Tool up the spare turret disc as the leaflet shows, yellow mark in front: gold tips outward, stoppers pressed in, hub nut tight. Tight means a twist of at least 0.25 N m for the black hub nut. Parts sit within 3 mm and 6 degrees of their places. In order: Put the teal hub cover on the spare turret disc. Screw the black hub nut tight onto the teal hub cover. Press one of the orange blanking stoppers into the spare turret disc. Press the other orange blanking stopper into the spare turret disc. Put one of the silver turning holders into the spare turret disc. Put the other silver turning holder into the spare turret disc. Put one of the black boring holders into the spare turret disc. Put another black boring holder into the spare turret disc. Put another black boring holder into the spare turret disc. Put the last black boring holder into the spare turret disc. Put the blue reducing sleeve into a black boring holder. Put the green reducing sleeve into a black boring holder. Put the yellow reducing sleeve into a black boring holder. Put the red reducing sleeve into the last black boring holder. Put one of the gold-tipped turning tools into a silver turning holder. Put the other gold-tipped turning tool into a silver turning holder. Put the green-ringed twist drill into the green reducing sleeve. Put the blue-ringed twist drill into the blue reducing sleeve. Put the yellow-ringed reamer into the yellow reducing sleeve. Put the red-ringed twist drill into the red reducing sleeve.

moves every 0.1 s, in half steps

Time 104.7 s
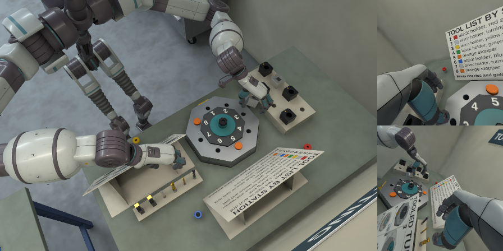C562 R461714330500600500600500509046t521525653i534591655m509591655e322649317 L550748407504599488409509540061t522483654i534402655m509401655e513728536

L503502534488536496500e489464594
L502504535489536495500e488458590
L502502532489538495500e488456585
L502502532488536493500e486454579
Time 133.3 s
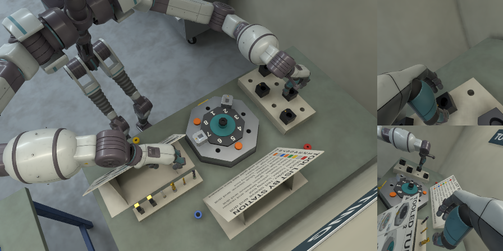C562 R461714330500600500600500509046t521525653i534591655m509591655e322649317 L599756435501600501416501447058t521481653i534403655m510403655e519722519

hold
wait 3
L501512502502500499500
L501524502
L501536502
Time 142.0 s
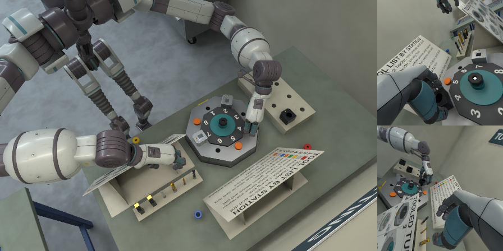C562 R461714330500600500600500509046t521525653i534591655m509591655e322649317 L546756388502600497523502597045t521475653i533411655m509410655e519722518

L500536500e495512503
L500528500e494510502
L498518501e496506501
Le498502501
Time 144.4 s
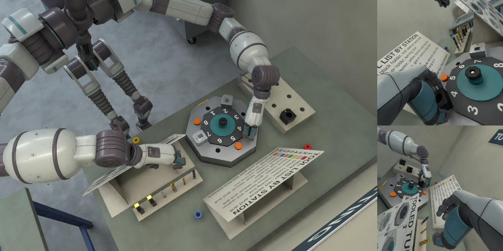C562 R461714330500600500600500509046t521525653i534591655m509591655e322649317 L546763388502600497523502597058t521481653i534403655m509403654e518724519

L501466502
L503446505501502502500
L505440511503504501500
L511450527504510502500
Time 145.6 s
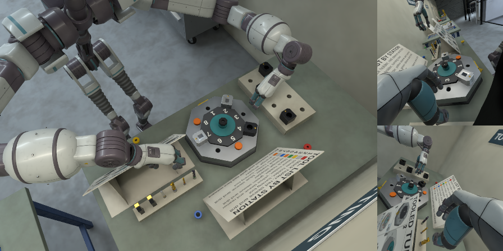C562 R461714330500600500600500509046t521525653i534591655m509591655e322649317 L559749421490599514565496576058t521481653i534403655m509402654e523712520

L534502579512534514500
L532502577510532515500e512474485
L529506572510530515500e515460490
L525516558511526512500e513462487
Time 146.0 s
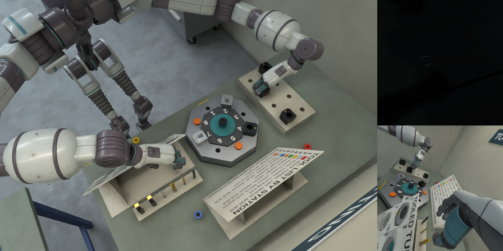C562 R461714330500600500600500509046t521525653i534591655m509591655e322649317 L565749437484596522581500559058t521481653i534403655m509402654e525707518

L519528543508518509500e508472487
L511536524503510505500e506482494
L505534511501506502500e504486499
L502520503
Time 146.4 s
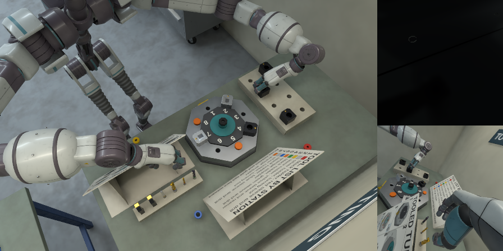C562 R461714330500600500600500509046t521525653i534591655m509591655e322649317 L567756442482595526585502553058t521481653i534403655m509402654e526702517

L501506502502500499500
hold
hold
hold
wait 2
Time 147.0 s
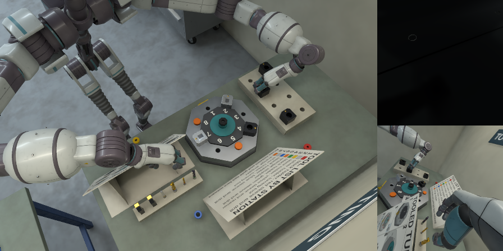C562 R461714330500600500600500509046t521525653i534591655m509591655e322649317 L567756442482595526585501553058t521481653i534403655m509402654e526702517

L500512500
L500522500
L500532500
L500536500
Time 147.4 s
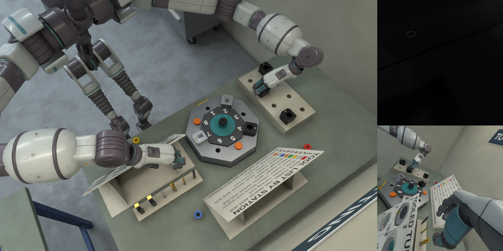C562 R461714330500600500600500509046t521525653i534591655m509591655e322649317 L567760442482595526585501553058t521481653i534403655m509402654e526704516

L500530500
L500518500
L500508500500500500500
hold
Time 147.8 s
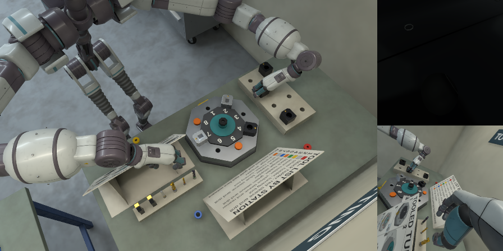C562 R461714330500600500600500509046t521525653i534591655m509591655e322649317 L567765442482595526585501553058t521481653i534403655m509402654e525706516

hold
Lt500497500i500502500m500502500
Lt500494500i500505500m500505500
Li500505500
Lt500496500i500505500m500505500
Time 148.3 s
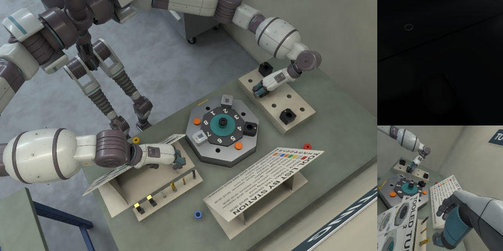C562 R461714330500600500600500509046t521525653i534591655m509591655e322649317 L567765442482595526585501553050t521477653i534407655m509407654e525706515

Lt500501500i500506500m500505500
Li500501500m500505500
Lt500493499i500503499m500502499
Lt501484497i499506498m500505498
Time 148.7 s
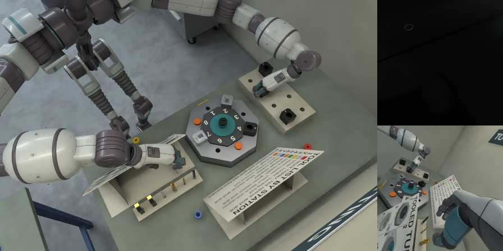C562 R461714330500600500600500509046t521525653i534591655m509591655e322649317 L567765442482595526585501553048t521477653i534409655m509410655e525706515

L500498500t502477496i499510498m499508497
L500484500t502480496
L500464500t502479496i499511498m500510497
L499442498
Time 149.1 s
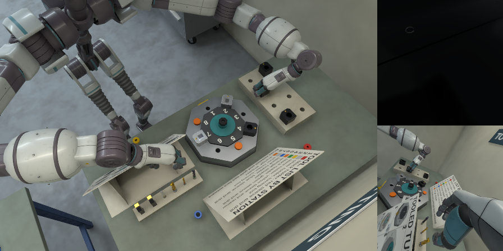C562 R461714330500600500600500509046t521525653i534591655m509591655e322649317 L567763442482595526585501553045t521475653i534410655m509409654e526705516

L498426497e507470507
L495424496500496500500e508468512
L493432493499492498500e506476516
L486454483499484496500e500488522
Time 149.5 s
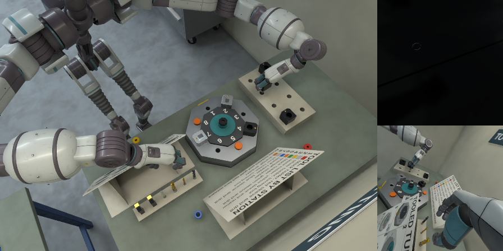C562 R461714330500600500600500509046t521525653i534591655m509591655e322649317 L567749441482595526583501556045t521475653i534410654m509410654e527700519

L480470475498478494500e497494528
L473482467497470492500e496500537
L469488461497466492500e493500543
L468490459497464492500
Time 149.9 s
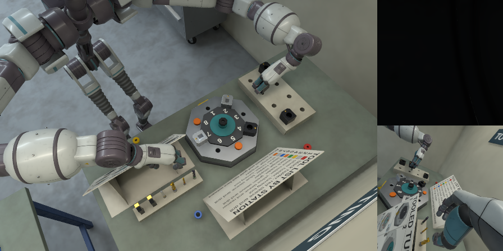C562 R461714330500600500600500509046t521525653i534591655m509591655e322649317 L562745434483596521570496571045t521475653i534410654m510409654e526699526

L468488459496462491500
L469488461494462492500
L467488462493462493500
L467490462494462494500
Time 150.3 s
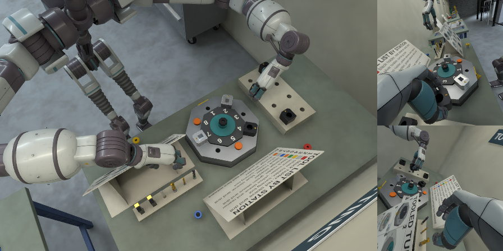C562 R461714330500600500600500509046t521525653i534591655m509591655e322649317 L555744425485598515548494588045t521475653i534410654m510409654e525699534

L466490460494464494500
L468488459494464494500
L467488457494462494500
L468488459494462494500e496492522
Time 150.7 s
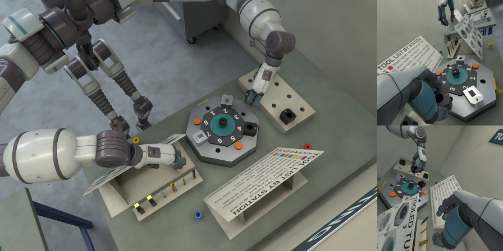C562 R461714330500600500600500509046t521525653i534591655m509591655e322649317 L548742416486599508522495597045t521475653i534410654m510409654e523699539

L468490459495462496500e498490518
L468488459495462496500
L466490460493464497500
L468486459493464497500
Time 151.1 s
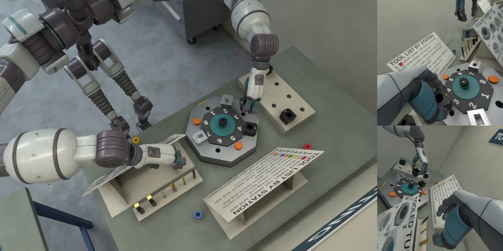C562 R461714330500600500600500509046t521525653i534591655m509591655e322649317 L541741407487599502494498600045t521475653i534410654m510410654e523698542

L468490459493462497500
L468490459493462497500
L468490459494462499500
L468488459496464501500
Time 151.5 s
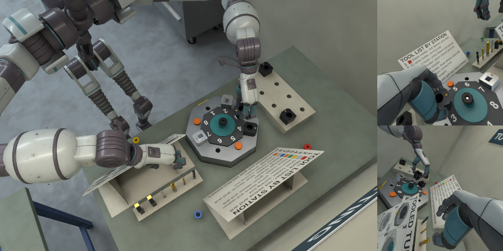C562 R461714330500600500600500509046t521525653i534591655m509591655e322649317 L535740398489599495467501594045t521475653i534410654m510410654e523699539

L468490459496464501500
L468490459493462500500
L465490459493462500500t504479496m499510497e504516459
L466488460494464502500e505516453
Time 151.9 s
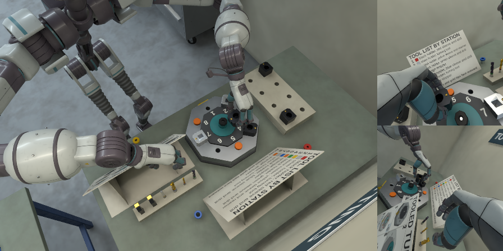C562 R461714330500600500600500509046t521525653i534591655m509591655e322649317 L528739389490599487442504581045t521475653i534410654m509410654e524703532

L468488459495464503500e503518447
L468492459495464503500e501522441
L468490459495464503500e501522437
L466492460495464503500e499524431
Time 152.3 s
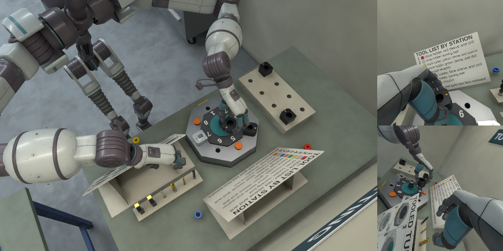C562 R461714330500600500600500509046t521525653i534591655m509591655e322649317 L521738380491598481422505563045t523475653i534410654m509410654e524708520

L466490460496464505500e497524427
L468490459496464505500e495522424
L469494461494464506500t501479495e492522423
L471504464494466506500e489524430
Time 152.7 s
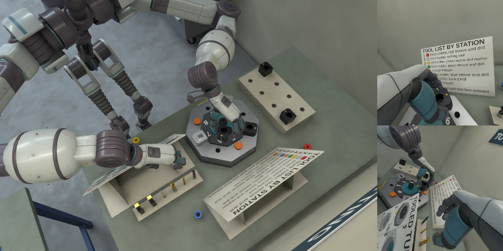C562 R461714330500600500600500509046t521525653i534591655m509591655e322649317 L515736371493596474408504539045t522475653i534410654m509410654e523713505

L473518467496470505500e486526440
L479540476498478504500e484530458
L484556484499486503500e484534477
L493554493499492503500e488530493
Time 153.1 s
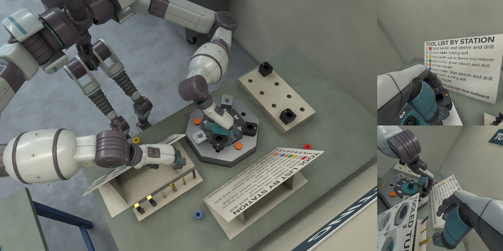C562 R461714330500600500600500509046t521525653i534591655m509591655e322649317 L510745365494595471403501523045t522475653i534410654m509410654e520720496

L496536498e491518501
L500514500e497506502
Le499500503
hold
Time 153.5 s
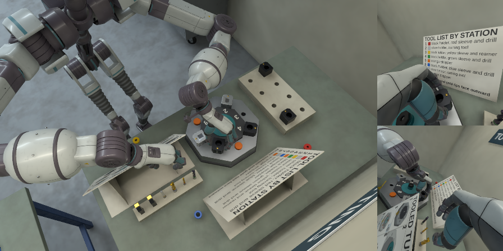C562 R461714330500600500600500509046t521525653i534591655m509591655e322649317 L510751365494595470402501521045t522475653i534410654m509410654e518722496

hold
L499496503
hold
hold
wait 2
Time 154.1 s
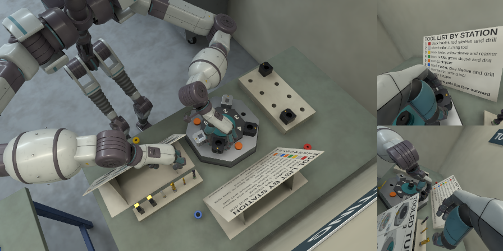C562 R461714330500600500600500509046t521525653i534591655m509591655e322649317 L510751365494595470402501522045t522475653i534410654m509410654e518722496

L498494501499500498500
hold
L498500501
L500506500500502500500
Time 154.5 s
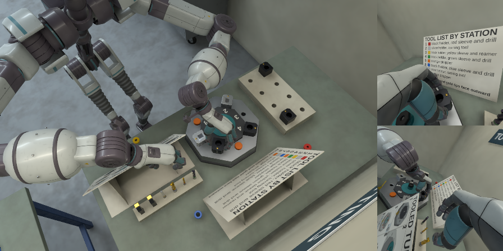C562 R461714330500600500600500509046t521525653i534591655m509591655e322649317 L510752365495595470402501522045t522475653i534410654m509410654e518722496

L500514500
L500520500
L499530503
L499536503e494512506
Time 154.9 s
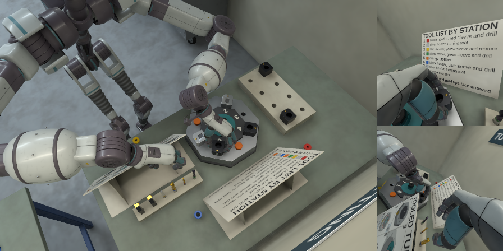C562 R461714330500600500600500509046t521525653i534591655m509591655e322649317 L510758365494595470403501522045t522475653i534410654m509410654e517725497

L498528501e498508504
L498516501e498504501
Le498502501
hold
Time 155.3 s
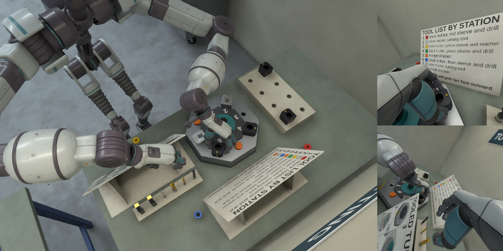C562 R461714330500600500600500509046t521525653i534591655m509591655e322649317 L510762365494595470403501522045t521475653i534410654m509410654e517726498

hold
L500496500
L500500500t501484497i499508499m500507498
Lt500495499i500503499m500502499
Lt500501500i500499500m500499500
hold
Li500499500m500499500
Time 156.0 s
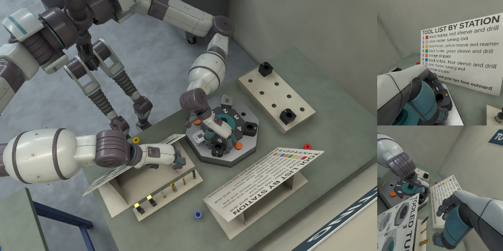C562 R461714330500600500600500509046t521525653i534591655m509591655e322649317 L510762365494595470403501522050t521477653i534407655m509408654e517727498

Lt500501500i500499500
Lt500503500i500497500m500497500
Lt500505500i500495500m500495500
Li500496500
Lt500502500
L500500500500498500500
hold
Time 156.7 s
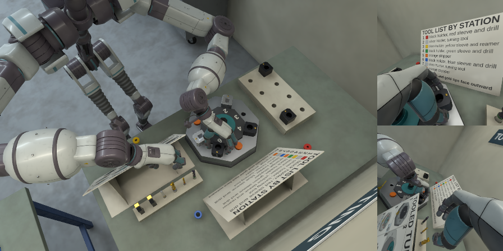C562 R461714330500600500600500509046t521525653i534591655m509591655e322649317 L510762365495595470402501522058t521481653i534403655m509403654e517727498

hold
L500484500
L501464502
L508446504503498501500e512472492
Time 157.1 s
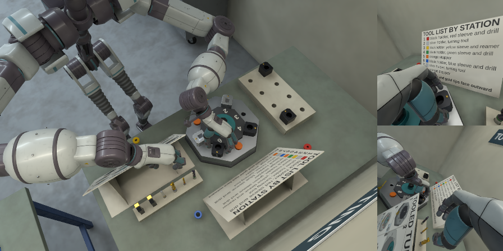C562 R461714330500600500600500509046t521525653i534591655m509591655e322649317 L510758365495595470402502521058t521482653i534403655m509403654e517726498

L518442509504496502500e516466494
L545456520507488503500e514470503
L569478531509482503500e512478511
L586492539511478505500e511480517
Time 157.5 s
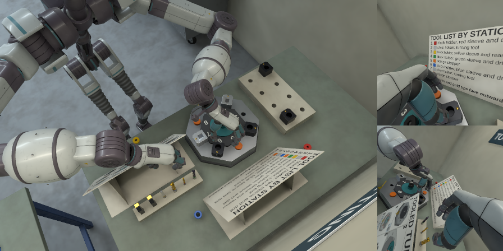C562 R461714330500600500600500509046t521525653i534591655m509591655e322649317 L519749369495596473401499514058t521482653i534403655m509403654e520720498

L598498545512474504500e511480517
L602498547514472503500e511478512
L599500547514472503500e508480509
L599500547513472501500e507480507
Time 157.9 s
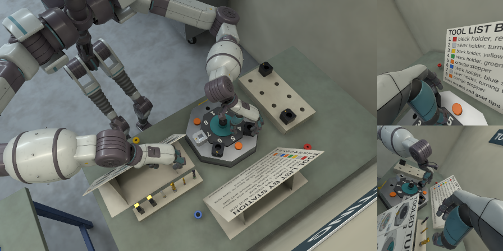C562 R461714330500600500600500509046t521525653i534591655m509591655e322649317 L540749379497598482400495494058t521482653i534403655m509403654e522715501

L601498546512472499500e508480504
L601500546512472499500e507482500
L601502546513474501500e506482494
L601498546512472499500e506480491
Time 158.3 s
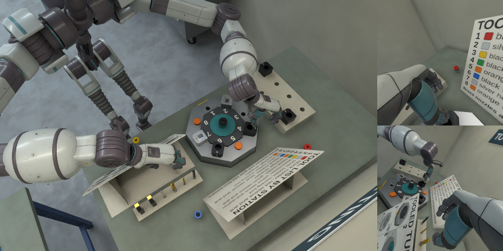C562 R461714330500600500600500509046t521525653i534591655m509591655e322649317 L562749390498599490404496473058t521482653i534403655m509403654e523711501

L601498546512472497500e505480487
L598502545512472497500e505482482
L596502542511474498500e504482478
L579514536509478496500e502490477
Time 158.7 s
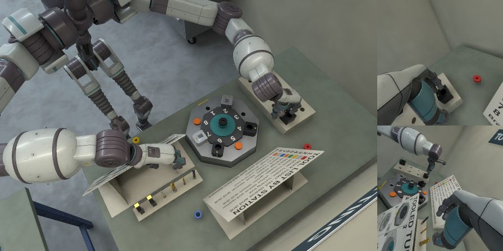C562 R461714330500600500600500509046t521525653i534591655m509591655e322649317 L583749400500600498411499454058t521482653i534403655m509403654e525707498

L559526528507484496500
L532534515505490497500
L513536505
L502522499
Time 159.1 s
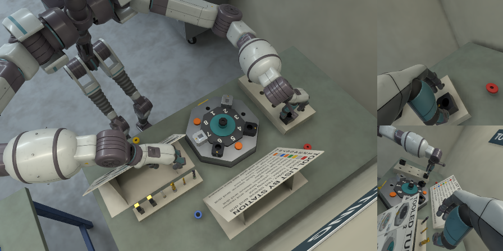C562 R461714330500600500600500509046t521525653i534591655m509591655e322649317 L591756404501600502415501447058t521482653i534403655m509403654e524708495

L500508500
L500500500
hold
hold
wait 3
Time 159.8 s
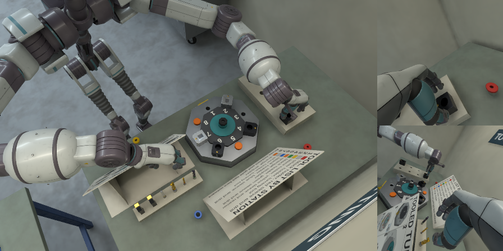C562 R461714330500600500600500509046t521525653i534591655m509591655e322649317 L592757404501600502415502447058t521482653i534403655m509403654e524709495

L500512500
L500524500
L502534499
L502536499
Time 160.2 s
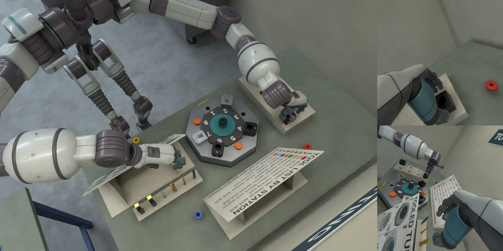C562 R461714330500600500600500509046t521525653i534591655m509591655e322649317 L592761404501600502415502447058t521482653i534403655m509403654e523711495

L500532500
L500520500
L500508500
hold
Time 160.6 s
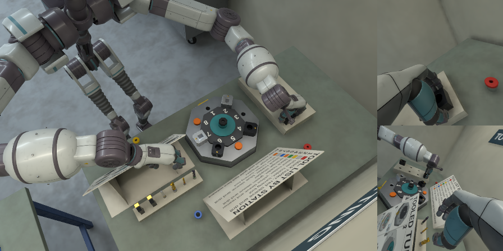C562 R461714330500600500600500509046t521525653i534591655m509591655e322649317 L592766404501600502415502447058t521482653i534403655m509403654e522713495

hold
L500502500500498500500t500496500i500503500m500503500
Lt500494500i500505500m500505500
Li500505500
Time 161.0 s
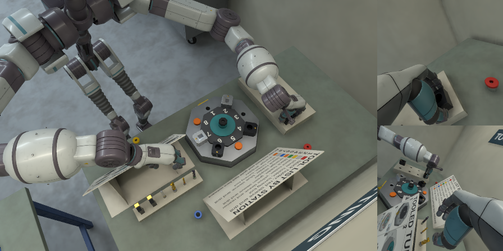C562 R461714330500600500600500509046t521525653i534591655m509591655e322649317 L592766404501600502416502446051t521478653i534407655m509406654e522713494

Lt500496500i500505500m500505500
Lt500501500i500505500m500505500
Li500501500m500505500
Lt500495500i500501500m500501500
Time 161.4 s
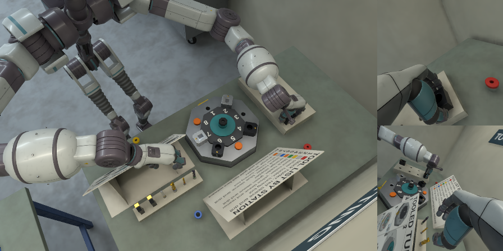C562 R461714330500600500600500509046t521525653i534591655m509591655e322649317 L592766404502600502416502446048t521479653i534410655m509410655e522713494

Lt501485498i499505499m500503499
Lt502478496i499509498m499507497
Lt502478495i499510498m499509497
L500490500t502478495i499512498m499511497e504488502
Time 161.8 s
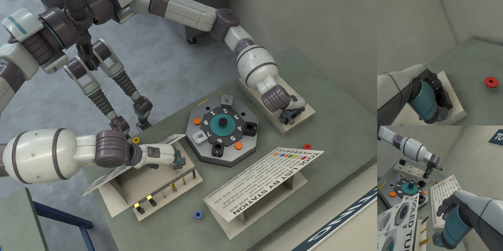C562 R461714330500600500600500509046t521525653i534591655m509591655e322649317 L592766404501600502416502446045t521475653i533410654m509410654e522713494

L500474500
L500454500m500511497
L500436500
L497428499500502500500
